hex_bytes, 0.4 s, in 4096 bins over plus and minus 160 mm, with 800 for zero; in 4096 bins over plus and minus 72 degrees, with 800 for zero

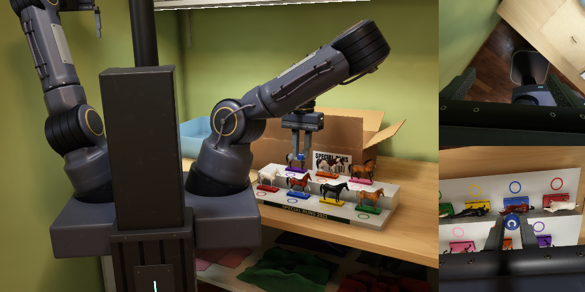R 220 410 1209, -3 100 -5, -83 0 56, 23. L -447 61 1436, 0 100 0, 100 0 4, 110. Base. Camera 565, -1 30 95, 100 4 0

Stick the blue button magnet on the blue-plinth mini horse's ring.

94E870C3E8027FC80AD1F7FF7F9801800800800000800800800
